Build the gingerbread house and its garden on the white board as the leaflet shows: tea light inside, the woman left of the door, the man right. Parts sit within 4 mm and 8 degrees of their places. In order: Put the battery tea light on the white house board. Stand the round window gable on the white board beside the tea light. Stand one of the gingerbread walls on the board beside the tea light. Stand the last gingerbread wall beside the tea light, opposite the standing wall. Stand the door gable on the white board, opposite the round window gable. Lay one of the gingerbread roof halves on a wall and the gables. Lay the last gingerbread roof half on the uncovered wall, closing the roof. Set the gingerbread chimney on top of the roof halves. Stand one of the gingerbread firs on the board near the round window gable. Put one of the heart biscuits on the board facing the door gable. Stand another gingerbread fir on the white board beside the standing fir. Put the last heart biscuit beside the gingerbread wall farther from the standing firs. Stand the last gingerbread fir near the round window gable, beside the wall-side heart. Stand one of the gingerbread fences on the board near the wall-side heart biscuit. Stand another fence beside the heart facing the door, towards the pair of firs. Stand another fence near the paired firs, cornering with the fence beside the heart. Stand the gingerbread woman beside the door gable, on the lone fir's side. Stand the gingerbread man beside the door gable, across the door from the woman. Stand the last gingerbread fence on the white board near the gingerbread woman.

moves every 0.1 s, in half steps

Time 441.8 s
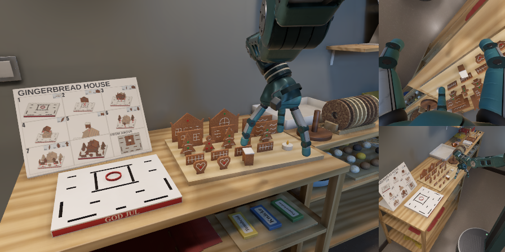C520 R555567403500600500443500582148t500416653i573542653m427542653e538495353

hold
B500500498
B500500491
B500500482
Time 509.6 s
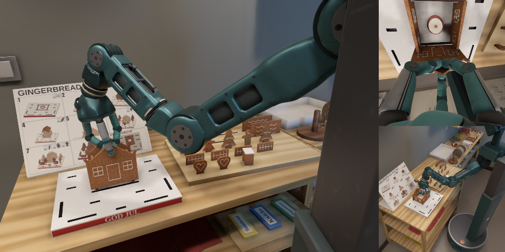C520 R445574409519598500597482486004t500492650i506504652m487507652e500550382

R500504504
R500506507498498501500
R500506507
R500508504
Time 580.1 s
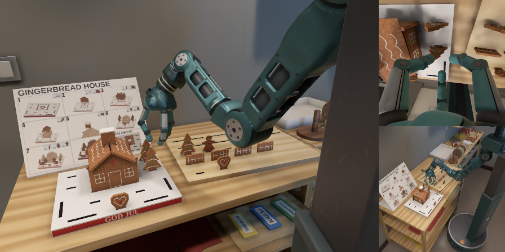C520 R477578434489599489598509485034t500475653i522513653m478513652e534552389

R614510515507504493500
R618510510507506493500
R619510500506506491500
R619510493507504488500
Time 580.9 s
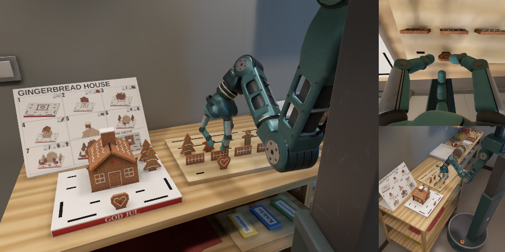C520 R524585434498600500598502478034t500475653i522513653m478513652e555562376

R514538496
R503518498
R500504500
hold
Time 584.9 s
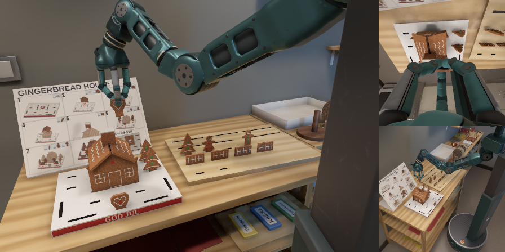C520 R443547435503600492598495481003t500493652i506504652m487507653e503521399

R395498436501496502500
R401510430
R406520427501496502500
R419542428502496503500
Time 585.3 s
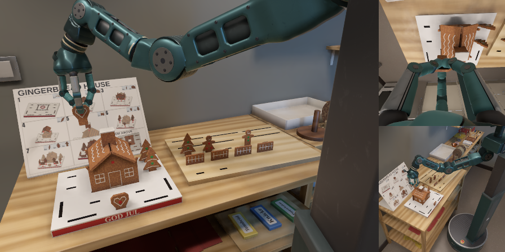C520 R422549420504600492598495483003t500493652i506504652m487507653e491512391

R436562436502496503500
R462568458
R485560481
R498538497501500502500
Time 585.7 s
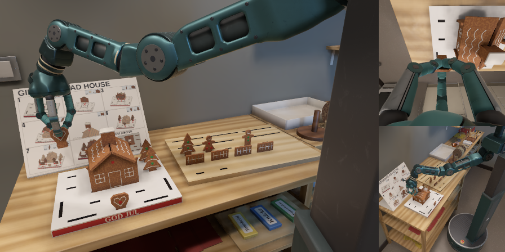C520 R412561409503600493599496485003t500493652i506504652m487507653e488512384

hold
R500500500
hold
hold
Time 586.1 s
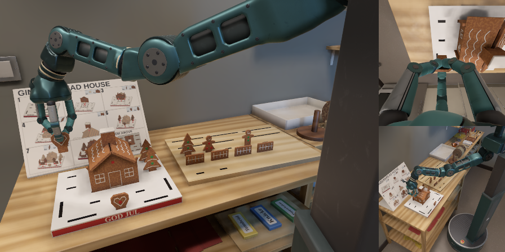C520 R412563409503600493599496485003t500493652i506504652m487507653e488513384

R501508502e500508500
R501522502e500522500
R501538502e500536500
R500550500e500544500
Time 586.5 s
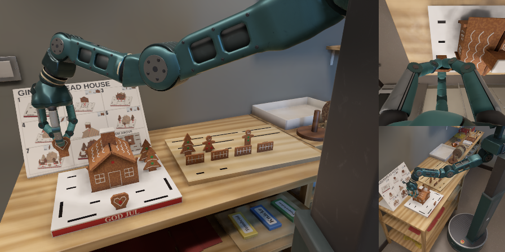C520 R412568410503600493599496485003t500493652i506504652m487507653e488517384

R500554500e500546500
R500548500e500544500
R500542500e500544500
R500542500e500544500
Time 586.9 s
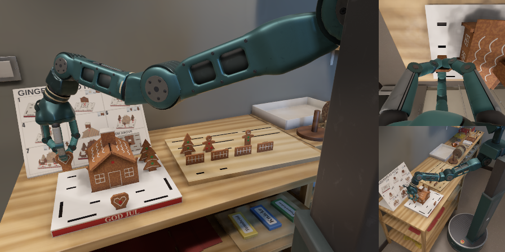C520 R412578410503600493599496485003t500493652i506504652m487507653e488527384

R502542499e500544500
R502540499e500542500
R500538500e500540500
R500530500e498538501
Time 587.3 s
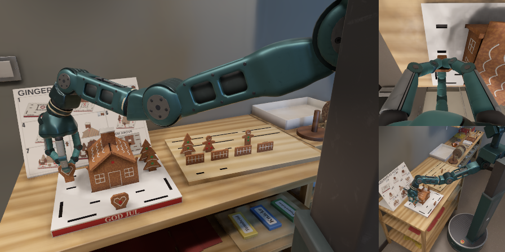C520 R412587409503600493599496485003t500493652i506504652m487507653e488536384

R500514500e498524501
hold
hold
hold
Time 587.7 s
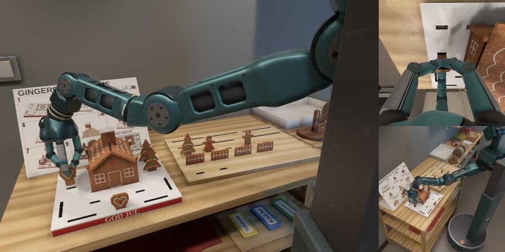C520 R412589410503600493599496485003t500493652i506504652m487507653e488539384

hold
hold
R501504502501500502500
R503508501503502505500
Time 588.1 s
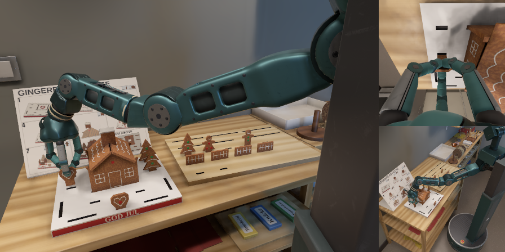C520 R412590410502600494599498485003t500493652i506504652m487507653e488540384

R502512499503502505500
R502512499
R500510500
R500510500
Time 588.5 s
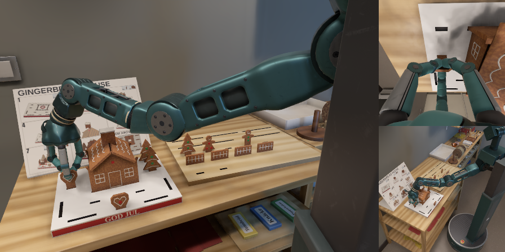C520 R413592410500600495599499484003t500493652i506504652m487507653e490543383

R500512500
R502512499
R500510500
R500510500
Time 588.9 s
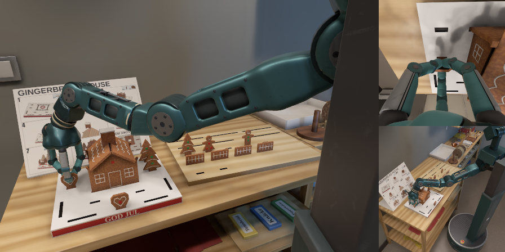C520 R413594410500600495599499484003t500493652i506504652m487507653e490544383

R500508500
hold
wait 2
Rt500508495i490494493m514492492
R500498500t500500498i498499497m507496496
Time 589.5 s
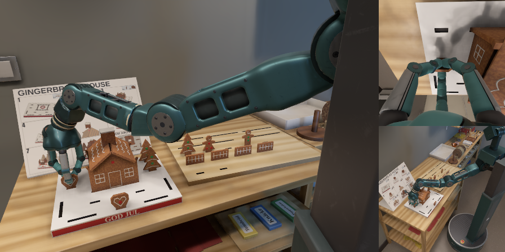C520 R413595410500600495599499484003t500493652i507504652m487507653e490544383

Rt500491500i507504500m499500499
Rt500489501i509505501m497502500
Rt500489502i510506502m497502500
Rt500495501
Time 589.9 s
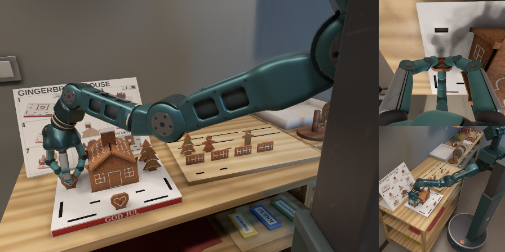C520 R413595410500600495599499484020t500481653i516509652m484509653e490544383

Rt500499500i502501500
R500496500
R500476500t500501500
R501450502m501500500
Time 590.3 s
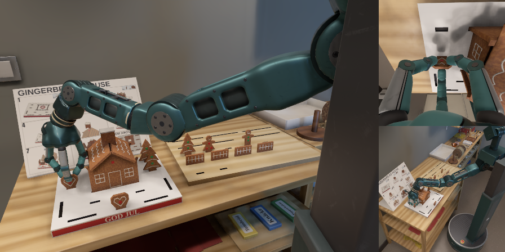C520 R412592410500600495599499484021t500481653i517510652m483510653e490543383

R505422508498502501500
R513404520497502502500
R529400541493504504500
R545406559492506505500
